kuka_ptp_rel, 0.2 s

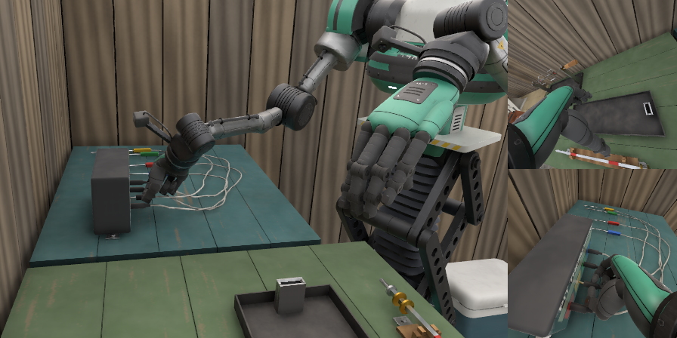R joints 41 3 -19 55 -27 -99 141, 589 -282 36, 44 -17 -88, -52 -85 -9, 1, tips 17 35 106, 18 57 108, 6 44 64, -10 42 58, -22 41 53. L joints 39 34 -18 104 32 -93 22, 549 249 239, 0 0 -100, -100 0 0, 96, tips 15 12 123, 21 -106 124, 4 -106 125, -13 -107 122, -28 -104 102. Torso joints 359. Base. Camera 985 509 422, -63 -71 -33, -76 65 7

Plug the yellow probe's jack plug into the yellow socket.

R: GRIP(0.1)
